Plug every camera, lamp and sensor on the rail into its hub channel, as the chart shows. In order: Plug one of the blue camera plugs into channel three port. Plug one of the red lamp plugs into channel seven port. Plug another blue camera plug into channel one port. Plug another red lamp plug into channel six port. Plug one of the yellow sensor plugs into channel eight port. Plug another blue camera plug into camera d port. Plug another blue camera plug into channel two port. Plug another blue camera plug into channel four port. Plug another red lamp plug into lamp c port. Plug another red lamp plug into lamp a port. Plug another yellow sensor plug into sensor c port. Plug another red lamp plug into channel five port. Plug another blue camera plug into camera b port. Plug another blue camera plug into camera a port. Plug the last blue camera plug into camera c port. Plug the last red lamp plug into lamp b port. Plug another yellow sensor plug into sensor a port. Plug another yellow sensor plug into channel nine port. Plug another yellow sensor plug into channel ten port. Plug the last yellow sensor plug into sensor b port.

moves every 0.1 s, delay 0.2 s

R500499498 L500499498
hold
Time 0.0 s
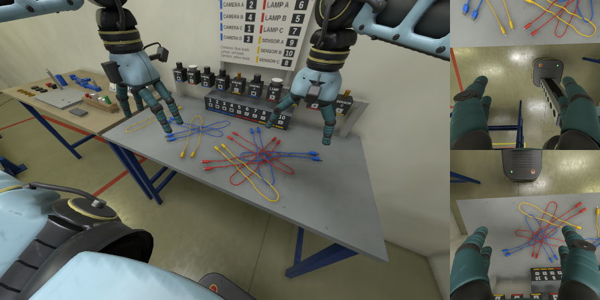C545 R545556323500600500413500548112t519434631i519566631m481566631r481434631e575515254 L457550327500600500587500452112t519566631i519434631m481434631r481566631e402511276 E529544

hold
R501500498
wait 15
R500497499 L501497499
R500490499e499492501 L501490499e501490501
R500480498e499482501 L501480498e501481501
R500473498e499475500 L500473498e501474501
R501470498e498474501 L500470497e501473501
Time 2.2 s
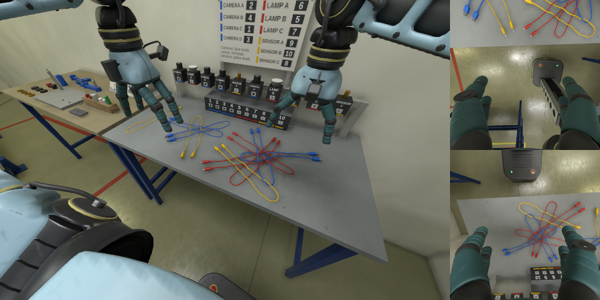C545 R545555323500600500413500548112t519434631i519566631m481566631r481434631e575515254 L457549327500600500587500452112t519566631i519434631m481434631r481566631e402510276 E529544

R501471498e498474501 L500471498e501473501
R501477498e501475501 L501477498e500475501
R500486498e502483501 L501486499e499482501
Re501492501
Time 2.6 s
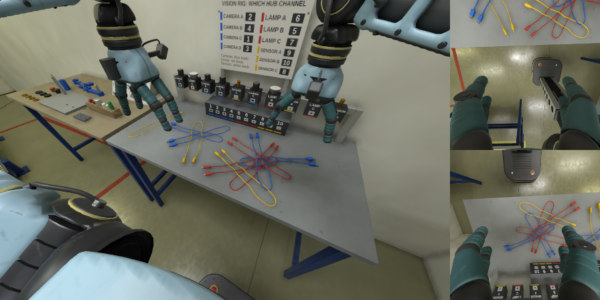C545 R545555323500600500413500548112t519434631i519566631m481566631r481434631e575515254 L457549327500600500587500452112t519566631i519434631m481434631r481566631e402510276 E529544

hold
hold
hold
R501499498 L500499498
L500499498500499500500
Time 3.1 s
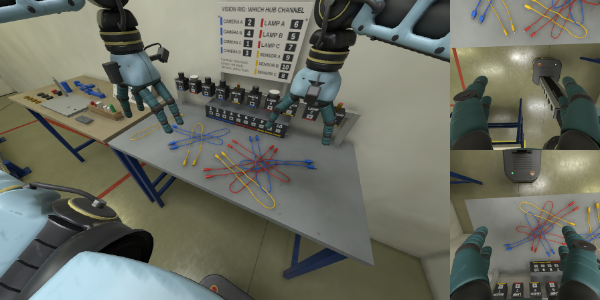C545 R545556323500600500413500548112t519434631i519566631m481566631r481434631e575515254 L457550327500600500587500452112t519566631i519434631m481434631r481566631e402510276 E529544

L498500498500495499500
L495501499500490499500e495506500
L491503499500483498500e491511500
L488505500499476497500e489514501
L487507500498470496500e486518501
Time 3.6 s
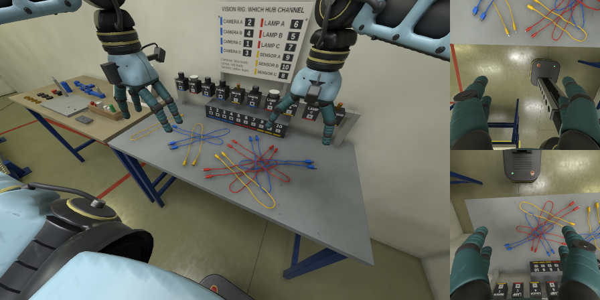C545 R545556323500600500413500548112t519434631i519566631m481566631r481434631e575515254 L455551327502600500592498462112t519566631i519434631m481434631r481566631e400512276 E529544

L486510499496465496500e485521502
L486513499495460496500e484525503
L488516499494455496500e484529505
L490518499492452496500e485532507
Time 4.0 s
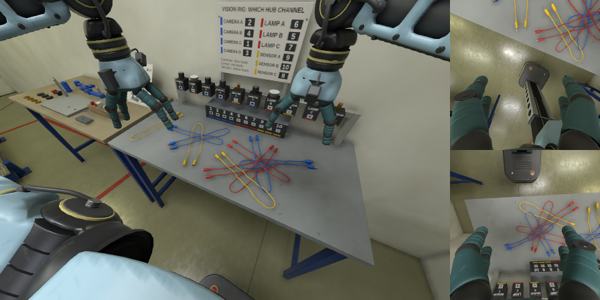C545 R545556323500600500413500548112t519434631i519566631m481566631r481434631e576515254 L451554327508600498600492503112t519566631i519434631m481434631r481566631e395520276 E529544

L494520499490450497500e487535511
L498522499489448498500e489537514
L504523499488448500500e493537519
L510522499487448502500e496536522
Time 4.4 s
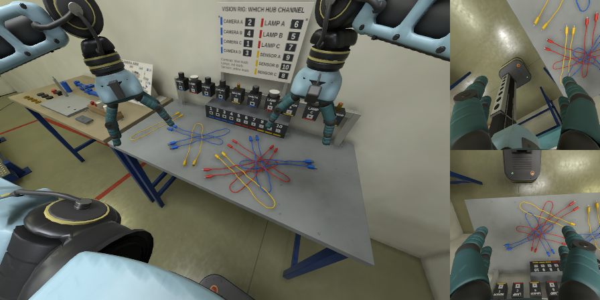C545 R545556323500600500413500548112t519434631i519566631m481566631r481434631e576515254 L448561328516599494579491561112t519566631i519434631m481434631r481566631e389532279 E529544

L515521499486449503500e500535525
L519520499487449505500e505533529
L523517498488451507500e509529531
L525514498490453509500e512523531
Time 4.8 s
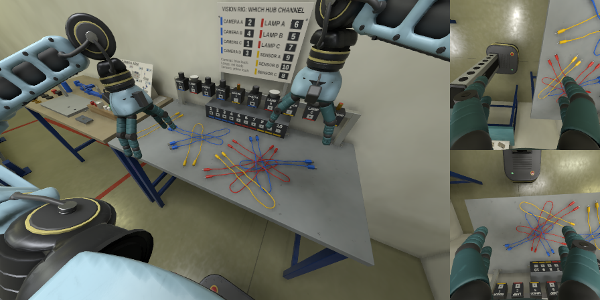C545 R545556323500600500413500548112t519434631i519566631m481566631r481434631e576515254 L452570328519598489526506596112t519566631i519434631m481434631r481566631e389545287 E529544

L526512497492455510500e515518531
L526509497495457510500e517514530
Re499501501 L526506496497460510500e518510528
L524504496499462510500e519506525
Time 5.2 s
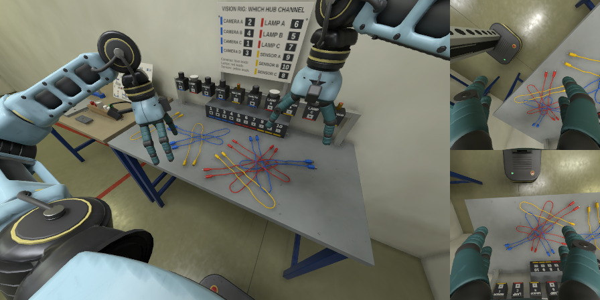C545 R545556323500600500413500548112t519434631i519566631m481566631r481434631e576515254 L461574327514598488469515594112t519566631i519434631m481434631r481566631e394552297 E529544

R500500498 L522501497501465510500e520501523
L519501497503469509500e518498520
L517500497504473507500e515495515
L514499497504477506500
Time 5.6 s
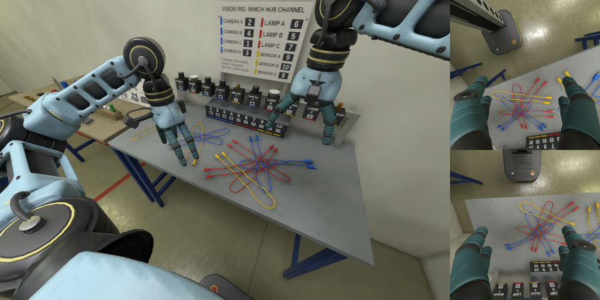C545 R545556323500600500413500548112t519434631i519566631m481566631r481434631e576515254 L469576327506600493431509571112t519566631i519434631m481434631r481566631e401553306 E529544

L510498497504481504500
L507498497503486503500
L505499498502491502500
hold
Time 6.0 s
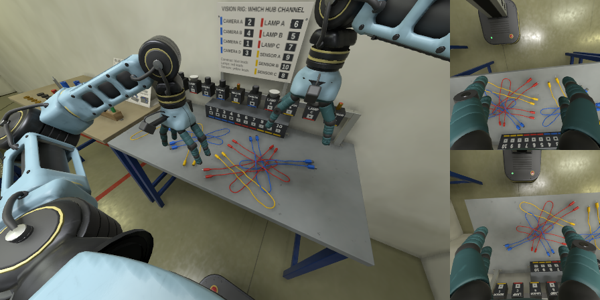C545 R545556323500600500413500548112t519434631i519566631m481566631r481434631e575515254 L473575326501600499415501552112t519566631i519434631m481434631r481566631e405551310 E529544

hold
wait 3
L501499497
hold
L501499497
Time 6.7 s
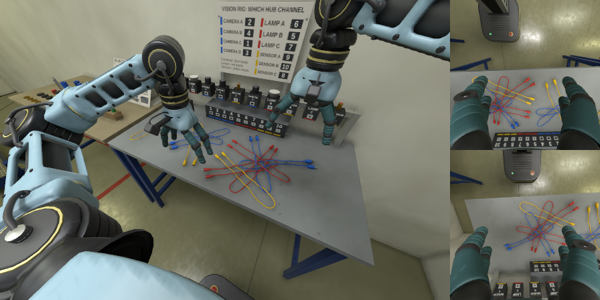C545 R545556323500600500413500548112t519434631i519566631m481566631r481434631e575515254 L473575326500600500413500549112t519566631i519434631m481434631r481566631e406551311 E529544

hold
hold
R507501490t500509500i500491500m500491500r500509500 L500491498t500490500i500510500m500510500r500490500
R514503482t500512500i500488500m500488500r500512500 L500485498t500488500i500512500m500512500r500488500
R524506470t500511500i500489500m500489500r500511500 L501486497t500489500i500511500m500511500r500489500
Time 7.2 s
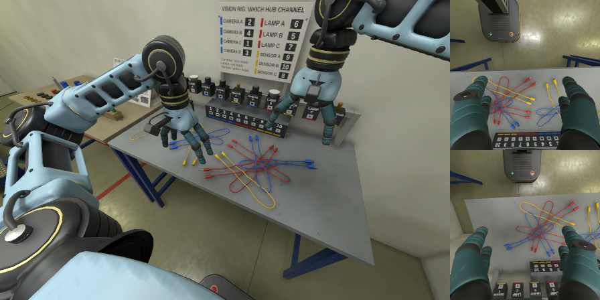C545 R545556323500600500413500548112t519434631i519565631m481565631r481435631e576515253 L473575326500600500413500549112t519566631i519434631m481434631r481566631e406551311 E529544

R532508461t500511499i500490499m500490499r500510499 Lt500489500i500511500m500511500r500489500
R536509456t500511499i500489500m500489500r500511500 Lt500489499i500511500m500511500r500489500
R536509454t500511493i500489496m500489496r500511496 Lt500489494i500511496m500511496r500489496
R536509454t500514486i500488489m500488489r500512489 Lt500488487i500511490m500511490r500489490
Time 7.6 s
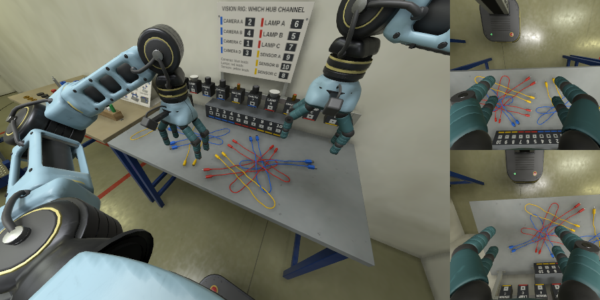C545 R553558312500600501413500548085t519450631i519552631m481552631r481449631e590513242 L474571326500600500413500549085t519550631i519449631m481449631r481552631e407550312 E529544

R536509455t500516483i500485484m500485484r500515484 Lt500484483i500515484m500515484r500485484
R536510455t500513486i500485484m500485484r500515484 Lt500487486i500515484m500515484r500485484
R537510454t500509491i500488488m500488488r500512488 Lt500490490i500512487m500512487r500488487
R537510454t500508495i500491491m500491491r500509491e526513454 Lt500492494i500509491m500509491r500491491
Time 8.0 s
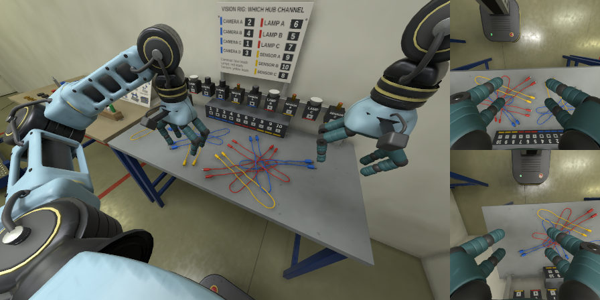C545 R566562297500600501413499548050t519469616i519535620m481535620r481465620e604515227 L473571326500600500413500549051t519532617i519465621m481465621r481535621e407550312 E529544

R537510454t500503498i500492495m500492495r500508495 Lt500496497i500508495m500508495r500492495
R536510455t500503499i500498498m500498498r500502498 Lt500497499i500502498m500502498r500498498
R535509455t500502500i500497499m500497499r500503499 Lt500497500i500502499m500502499r500497499
R536510455t500502499i500497499m500497499r500503499 Lt500499499i500503498m500503498r500497498
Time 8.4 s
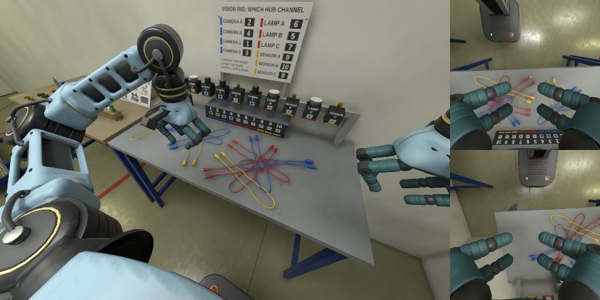C545 R579566281500600501413499548030t519477609i519523610m481523610r481477610e613521210 L473571326500600500413500549030t519523609i519476610m481476610r481524610e406550312 E529544

R536509455t500504498i500494497m500494497r500506497 Lt500497498i500506497m500506497r500494497
R534509457t500501499i500498499m500498499r500502499 Lt500499499i500502499m500502499r500498499
R531508461499501499500t500500501i500500501m500500501r500500501 Lt500497499i500503498m500503498r500496498
R523507470i500501501m500501501r500499501 Lt500501501i500499501m500499501r500501501
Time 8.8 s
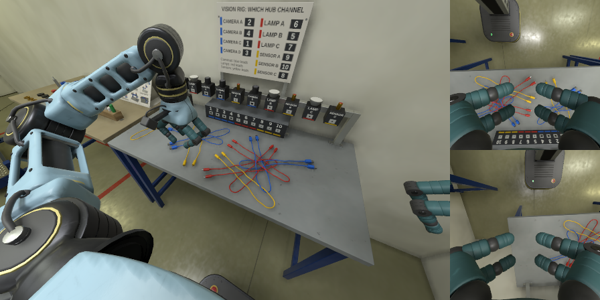C545 R591569266499600501413499548023t519480608i519520608m481520608r481480608e618533193 L473571326500600500413500549024t519520608i519480608m481480608r481520608e406550312 E529544

R515504480i500501501m500501501r500499501
R508502489 Lr500502502
Li500499501m500499501
hold
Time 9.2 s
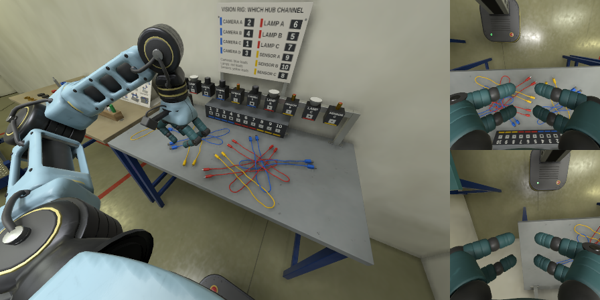C545 R599572256500600501413499549025t519479609i519520609m481520609r481480609e618540185 L473571326500600500413500549024t519521608i519480608m481480608r481520608e406550313 E529544

hold
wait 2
L499499500
R499499498 L498500500
hold
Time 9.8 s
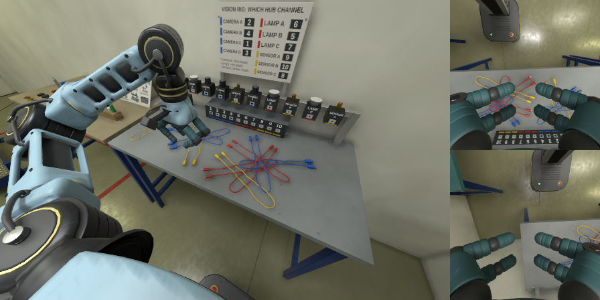C545 R600572255500600500413500549025t519479609i519520609m481520609r481480609e619540185 L473571326500600500413500549025t519521609i519479609m481479609r481521609e406550313 E529544

L499500499
hold
R500499499
hold
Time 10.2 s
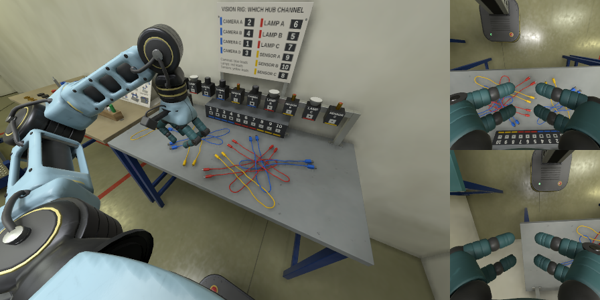C545 R600572255500600500413500549025t519479609i519520609m481520609r481480609e619541185 L473571326500600500413500549025t519521609i519479609m481479609r481521609e406550312 E529544

B501502500
B505508501
B511516501
B517524501
B522532502
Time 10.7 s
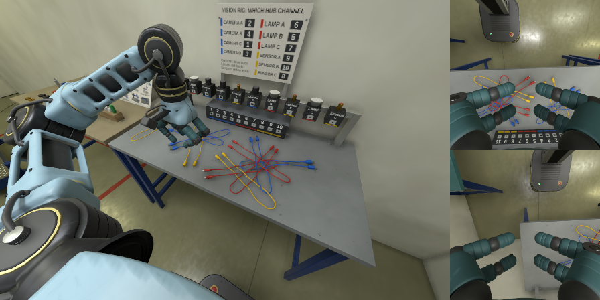C544 R600572256500600501413499549025t519479609i519520609m481520609r481480609e618541187 L473571327500600500413500549025t519521609i519479609m481479609r481521609e406551314 E529544

B527539503
B531544503
B534549503
B536552503
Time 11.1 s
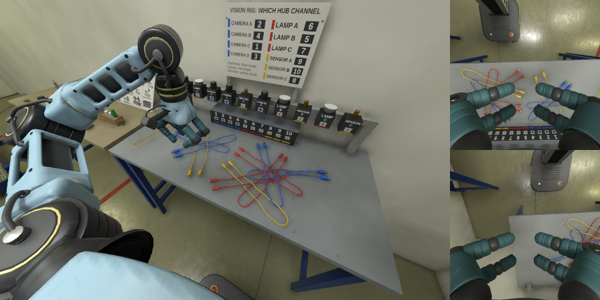C545 R600572256500600500413500549025t519479609i519520609m481520609r481480609e618540185 L473571327500600500413500549025t519521609i519479609m481479609r481521609e406551313 E529544

B537554503
B537555504
B537555504
B536553504
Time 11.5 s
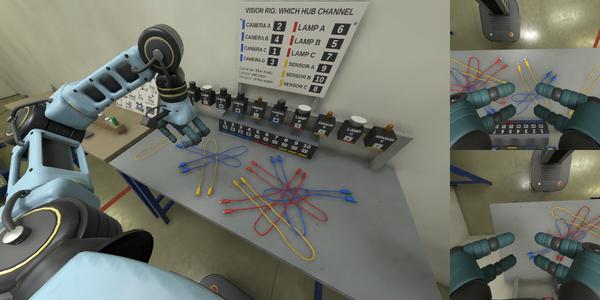C545 R600572255500600500413500549025t519479609i519520609m481520609r481480609e618540185 L473571326500600500413500549025t519521609i519479609m481479609r481521609e406550312 E529544

B534549503
B531544503
B527539502
B522533502
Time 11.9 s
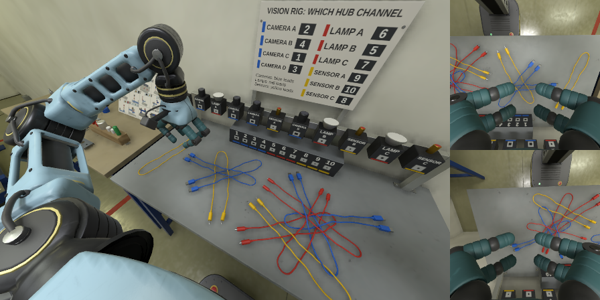C545 R600571255500600500413500549025t519479609i519520609m481520609r481480609e619540184 L473572326500600500413500549025t519521609i519479609m481479609r481521609e407550311 E529544

B517525502
B512517501
B506508500
hold
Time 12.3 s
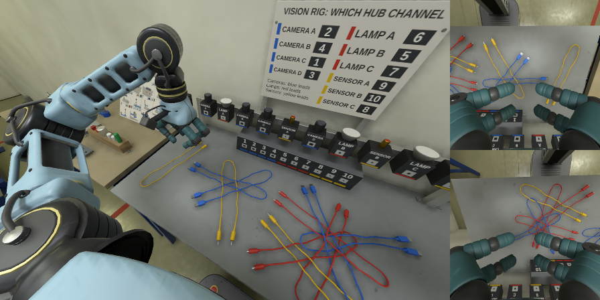C545 R600571254500600500413500549025t519479609i519520609m481520609r481480609e619541183 L473572326500600500413500549025t519521609i519479609m481479609r481521609e407550311 E529544

hold
hold
hold
hold
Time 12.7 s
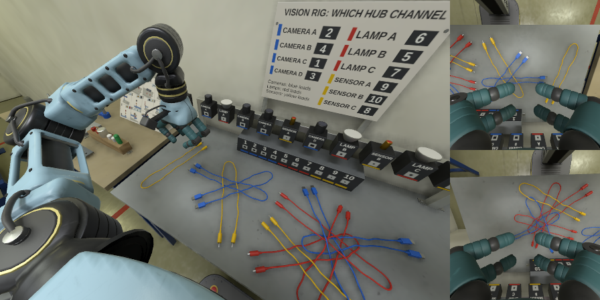C545 R600572255500600501413500549025t519479609i519520609m481520609r481480609e618541185 L473571326500600500413500549025t519521609i519479609m481479609r481521609e406551313 E529544

hold
hold
hold
E497500
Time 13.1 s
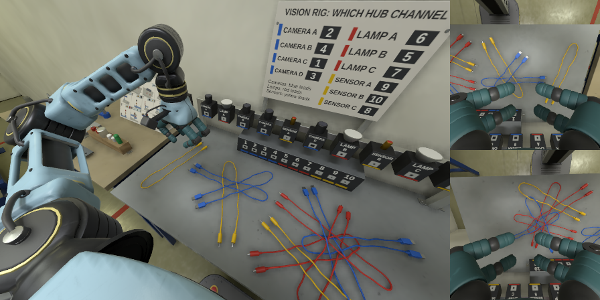C545 R600571255500600500413500549025t519479609i519520609m481520609r481480609e619540185 L473571326500600500413500549025t519521609i519479609m481479609r481521609e406550312 E529544

E478502
E448504
E419507
E404508
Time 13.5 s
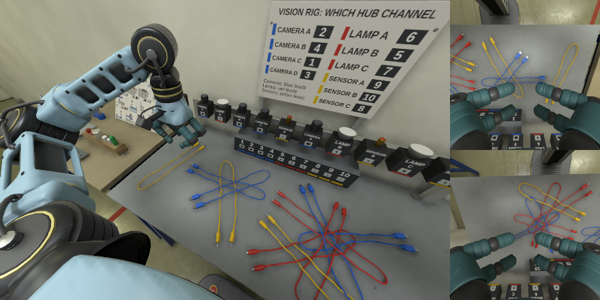C545 R597571263500600500409500542025t519479609i519520609m481520609r481480609e622540195 L465571324500600500409500541025t519521609i519479609m481479609r481521609e400550304 E524545

E412507
E439505
hold
hold
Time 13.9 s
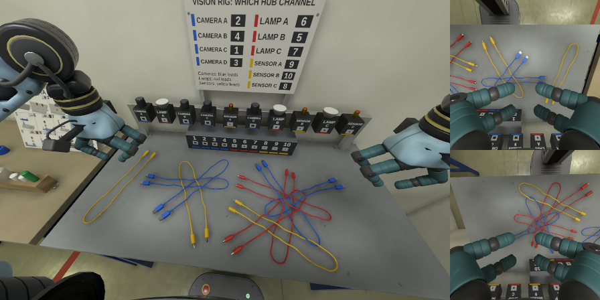C547 R577571297500600500400500506025t519479609i519520609m481520609r481480609e625540242 L432570305500600500400500505025t519521609i519479609m481479609r481521609e378550263 E503546

hold
hold
hold
hold
R501510504500499500500 L500509499
